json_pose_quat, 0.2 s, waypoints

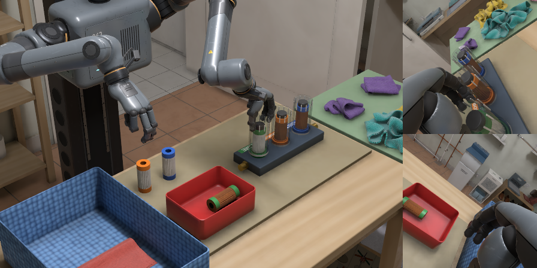R 535 -211 1078, 0 0 -100, 100 0 0, 49, tips 17 14 123, 26 79 125, 6 80 125, -13 40 67. L 598 159 985, 0 0 -100, 19 -98 0, 50, tips 17 -12 123, 26 -79 125, 6 -78 124, -14 -43 57. Base. Camera 1738 -1019 1990, -64 54 -54, 65 76 -1
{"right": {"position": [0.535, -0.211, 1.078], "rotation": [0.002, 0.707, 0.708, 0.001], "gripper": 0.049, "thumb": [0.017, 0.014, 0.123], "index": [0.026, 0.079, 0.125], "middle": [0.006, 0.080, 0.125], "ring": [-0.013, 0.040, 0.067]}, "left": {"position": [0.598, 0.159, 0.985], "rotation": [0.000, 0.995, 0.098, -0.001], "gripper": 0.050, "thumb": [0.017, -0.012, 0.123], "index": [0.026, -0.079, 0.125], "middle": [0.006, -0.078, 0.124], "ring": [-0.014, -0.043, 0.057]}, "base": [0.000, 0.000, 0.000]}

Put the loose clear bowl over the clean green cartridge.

{"right": {"index": [0.027, 0.079, 0.125], "ring": [-0.013, 0.040, 0.066]}, "left": {"position": [0.597, 0.160, 0.984], "rotation": [0.002, 0.993, -0.120, -0.005], "gripper": 0.035, "thumb": [0.019, -0.036, 0.120], "index": [0.025, -0.068, 0.123], "middle": [0.006, -0.066, 0.121], "ring": [-0.013, -0.043, 0.057]}}
